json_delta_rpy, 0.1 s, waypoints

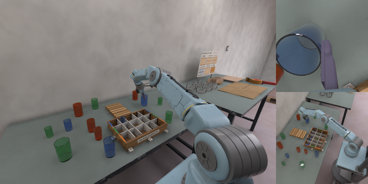R 713 -260 80, -19 -29 -94, -84 54 0, 70. Base. Camera -4 315 476, 76 -54 -35, -58 -82 1

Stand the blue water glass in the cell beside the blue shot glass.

{"arm": {"position": {"x": -0.3, "y": 1.0, "z": 0.6}, "rotation": {"roll": 0.3, "pitch": 0.0, "yaw": -0.6}, "grip": 0.41}, "base": {"forward": 0.0, "left": 0.3, "turn_left": 0.0}}
